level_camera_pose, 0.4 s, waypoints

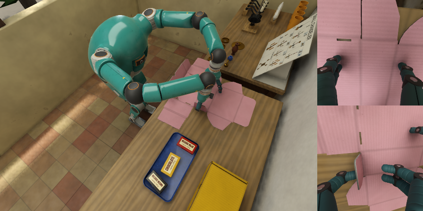R 195 733 476, 11 98 17, 50 -21 84, 47, tips 0 -33 130, 12 31 131, -12 31 131. L 261 769 616, 0 100 0, 85 0 -52, 126, tips 0 75 146, 12 -74 147, -12 -74 146. Base. Camera 785, -5 84 54, 100 6 0
R549683369511598517550479584047t500500500i500500500m500500500 L565692404500600500585500448126t500500500i500500500m500500500 B500500500

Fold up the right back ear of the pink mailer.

R555686380507599511551487585045t500501500 L565695404500600501585500447117t500494503i500506503m500508503
